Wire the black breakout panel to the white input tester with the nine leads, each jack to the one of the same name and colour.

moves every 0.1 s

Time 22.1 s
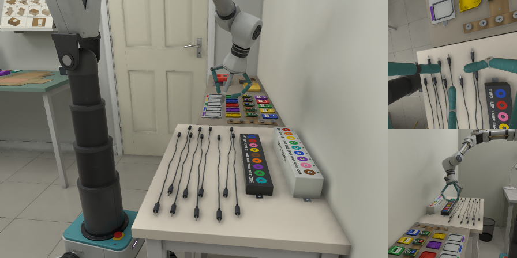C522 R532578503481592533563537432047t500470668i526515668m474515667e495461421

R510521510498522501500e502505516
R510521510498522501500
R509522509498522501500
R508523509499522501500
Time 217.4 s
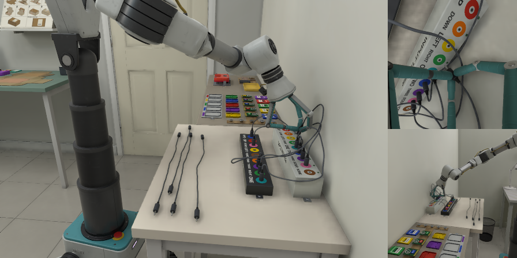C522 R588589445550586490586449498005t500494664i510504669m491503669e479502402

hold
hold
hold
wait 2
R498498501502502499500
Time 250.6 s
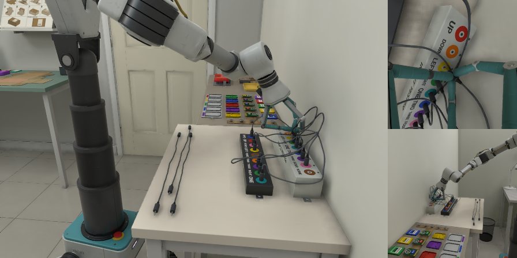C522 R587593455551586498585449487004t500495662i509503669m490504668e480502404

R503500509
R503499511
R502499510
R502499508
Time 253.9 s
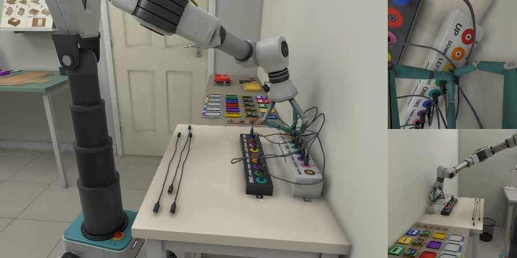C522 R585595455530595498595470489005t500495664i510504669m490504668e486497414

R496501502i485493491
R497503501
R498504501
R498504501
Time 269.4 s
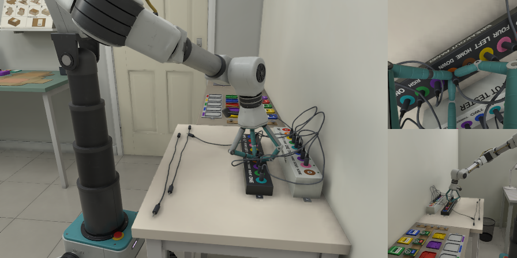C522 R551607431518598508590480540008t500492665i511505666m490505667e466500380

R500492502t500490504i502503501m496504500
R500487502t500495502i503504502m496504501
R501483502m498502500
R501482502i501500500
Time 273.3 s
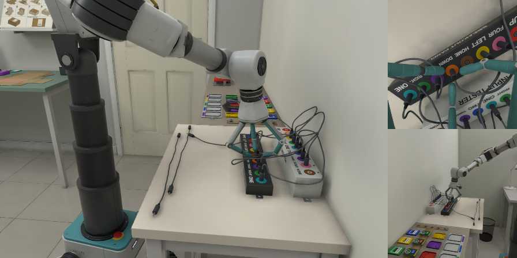C522 R551603431517598508590481540037t500475667i522513667m478512667e467498379

R499493501i507504501m492505501
R499493501m498501500
R499492501
R499486501
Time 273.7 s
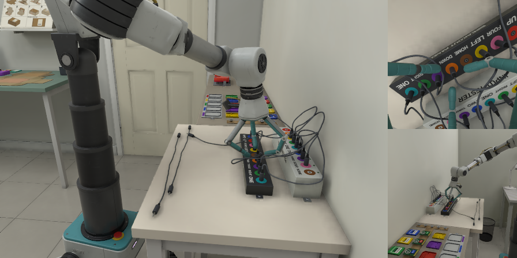C522 R551601431517598508590481540047t500470668i526515668m473515668e467497378

R499478502m501500500
R497467505
R493457509500501500500
R484452519500504501500
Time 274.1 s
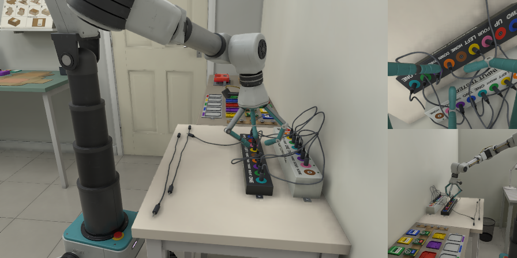C522 R550591433518598508590481540047t500470668i526515668m474515668e467493376

R475454530499507503500e504483495
R468464539498513506500e510488504
R465476544497518508500
R463487546497522510500
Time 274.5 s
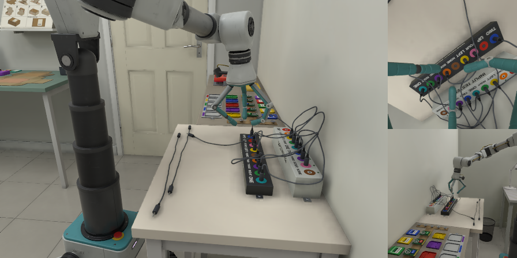C522 R541581444513599504595487527047t500470668i526515668m474515668e469489376

R463495547497524511500
R462500547498524511500
R462503547499524511500
R463504547500524511500e511513525
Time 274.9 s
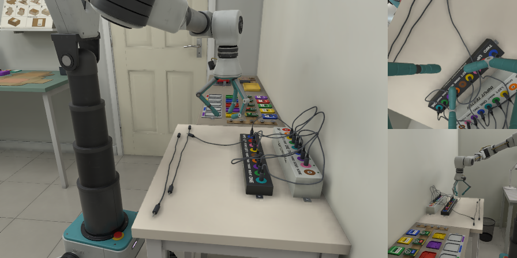C522 R528581458502600500600498502047t500470668i526515668m474515668e473493383

R463505547501524511500
R463505547501524511500
R463506546502524511500
R463508546503525511500
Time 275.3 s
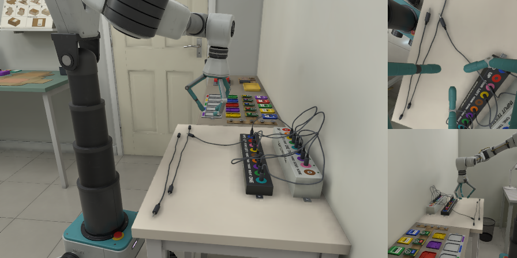C522 R517583472490600503597510477047t500470668i526515668m474515668e476498392

R464511545503525511500
R465516544504525511500
R467522542505524510500e492527516
R471530538506524509500e488529512
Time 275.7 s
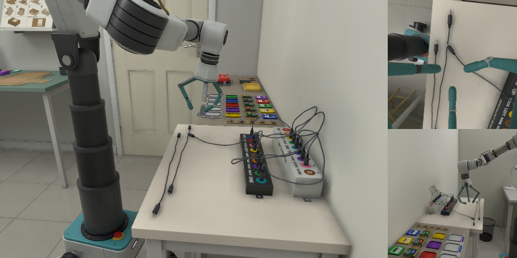C522 R505588486481598511585522453047t500470668i526515668m474515668e475506398

R475537532506524509500
R481544525506523508500
R487547518506522508500
R492544511505517505500
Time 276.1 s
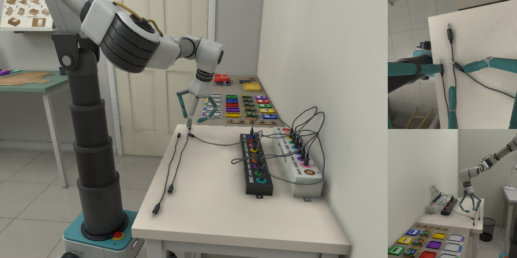C522 R500601494476595522569533435047t500470668i526515668m474515668e470515401

R496538506504512503500
R498525502
hold
R499505501
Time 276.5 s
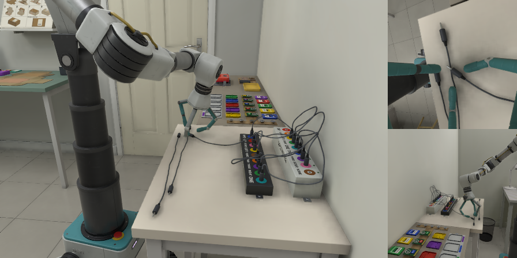C522 R499609495476593526563536431047t500470668i526515668m474515668e466521402

R499501501500500500500
hold
hold
R501505500t500503500i497499500m503498500
R502510500t500505500i495498500m504497500
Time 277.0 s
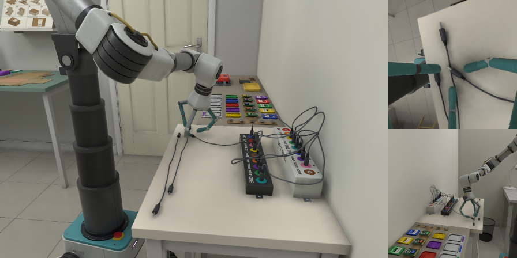C522 R499609495476593526563536431045t500471668i525515668m475515668e465521402

R502513500t500505500i495497500m504497500
R501512501500501500500t500505500i496497500m505497500
R500509501t500505500i496497500m505498500
R499506502t500505500i496497500m505498500
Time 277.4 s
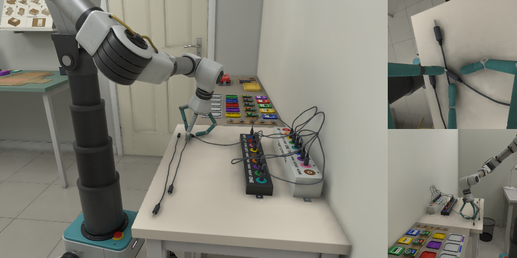C522 R500613495476593527563536431031t500478668i519511668m481511668e465522403

R498503502t500505500i495498500m504497500
R498502503t500505500i495498500m504498500
R497502504t500505500i496498500m504498500
Rt500499500i496498501m504498501
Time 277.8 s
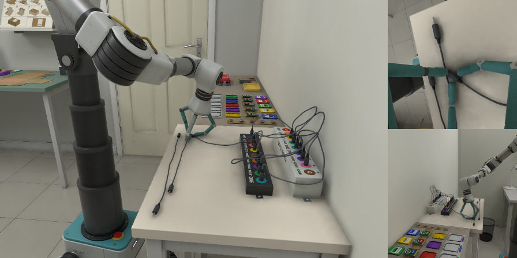C522 R499614495476593527563536431020t500484668i514508667m484508667e465523404

Rt500498500i496498501m504498501
Rt500498500i496498500m504498501
Ri496498500m504499501
Ri496498500m504499501
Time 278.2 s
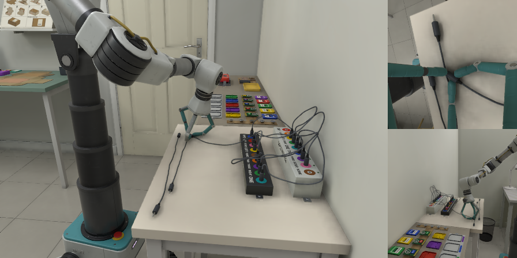C522 R499614495476593527563536431015t500482668i509505667m487506667e465523404

R499497502t500501499i499500500m501501500
R499494502t500505497i496498497m505498498
R499488502t500509495i492496494m509496495
R499482501t500509495i489494493m512494493e505491494
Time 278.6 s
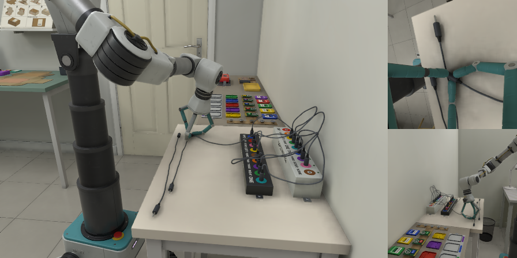C522 R499613495476593527563536431011t500487665i509504667m488506666e465523403

R499477501
R499475501t500503499
R499480501m510496495
Rt500501501
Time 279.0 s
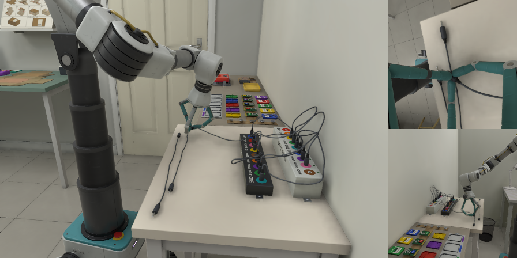C522 R499606495476593527563536431006t500492661i508502667m489504666e466520401

Rt500500501
Rm511496494
Ri488497493
hold
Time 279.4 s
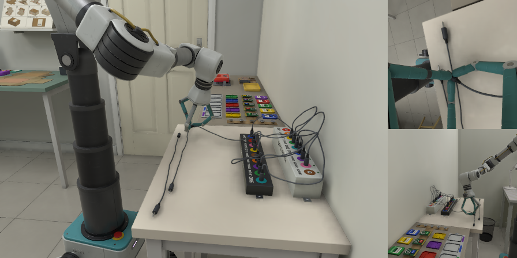C522 R499605495476593527563536431006t500492662i508502667m489504666e466519401

hold
hold
R499488501499499499500
R500474501497497498500
R503457500495495495500
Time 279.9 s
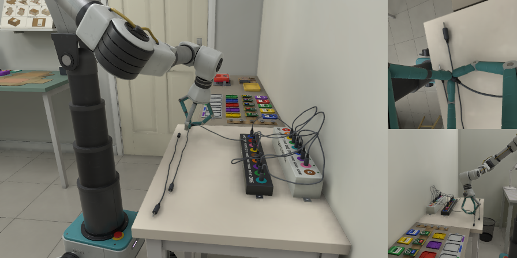C522 R499602495477594526564535431006t500492662i508502667m489504666e467518400

R506445499494493492500
R513438496493491490500m511497494e523467496
R521435493492490489500e526461497
R531436490492489489500
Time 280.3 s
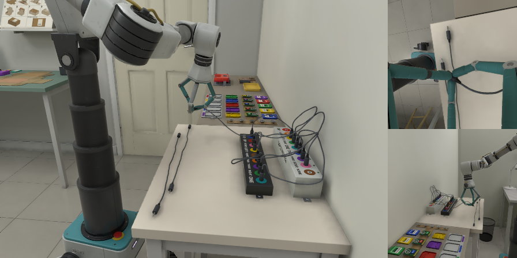C522 R503585493484597518572524435006t500492662i508502667m489504666e473510399

R539440487492489489500
R546446485492490488500
R550451483492490488500t500500501
R554457482493490488500
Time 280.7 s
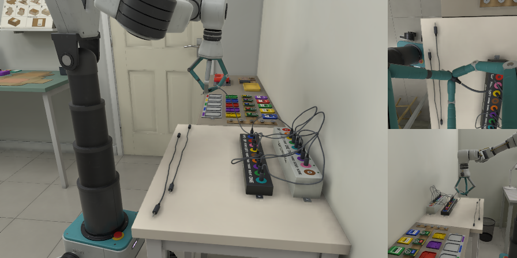C522 R517568488495600508581509442006t500492662i508502667m489504666e480497400

R557460480493490487500
R559462480494490487500e513466500
R559463479494490487500t500501500i488498492
R559463480495490486500
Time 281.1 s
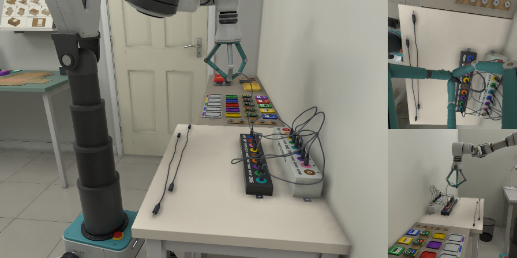C522 R536556481507600502587495451007t500491663i508502667m489504666e485487400

R559463480495490486500
R559463480496490486500
R560465480496491486500e506476500
R561471480496491486500e505480501
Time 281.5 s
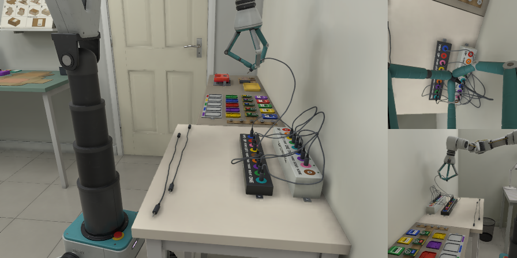C522 R555545474521598499590480461006t500491662i508502667m489504666e487479400

R563479479496491486500e504485502
R562497480497491486500e502497503
R558516482497491485500e499508502
R547538486498490485500e495522500
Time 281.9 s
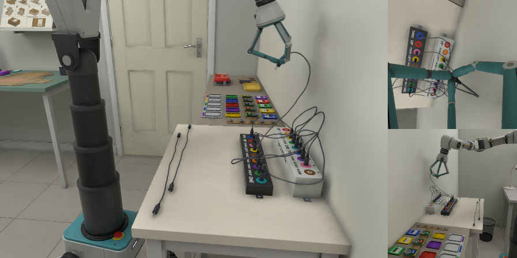C522 R576542468535594498589466470006t500491662i508502667m489504666e488476401

R536555490498490485500e491533499
R525566494499491486500e489540500
R517572497499493488500e488543503
R512573499e490541510
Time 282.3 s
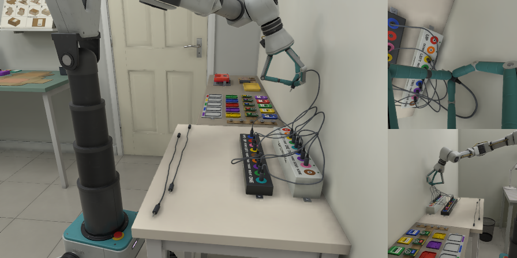C522 R587560465548588501586453479006t500491662i508502667m489504666e486487402

R509571500e491538516
R507564500e493533520
R506556501e494529521
R504546501e494522518
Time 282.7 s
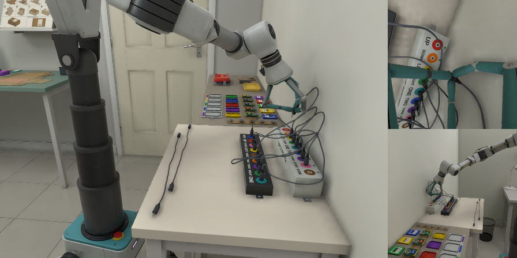C522 R590581465551586502585450481006t500491662i508502667m489504666e484497407

R502535501t500504499i487495493m512495494
R500522501
Rt500503500
Rt500503500m513495493
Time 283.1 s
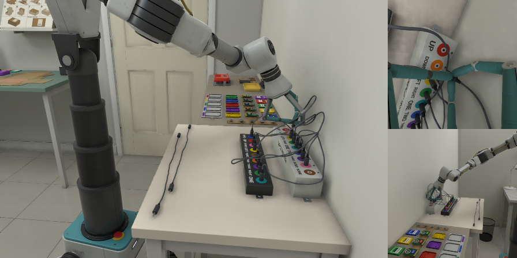C522 R591590464551586502585450481005t500494662i508501668m489504667e483502411

R499501501i486495492
Rm513494493
hold
hold
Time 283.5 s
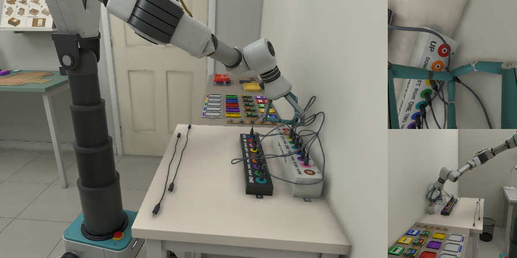C522 R591591464551586502584450481004t500494662i508501669m489504668e483502411

hold
R498499501502500499500
R497500501503500499500
R496502501
R496504501
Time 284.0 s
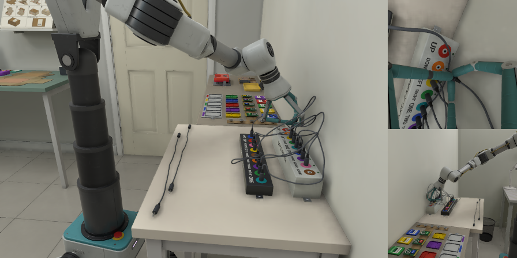C522 R590591465552585504584450480004t500494662i508501669m489504668e482503410

R496505501
R496505501
R497505501
R497504501
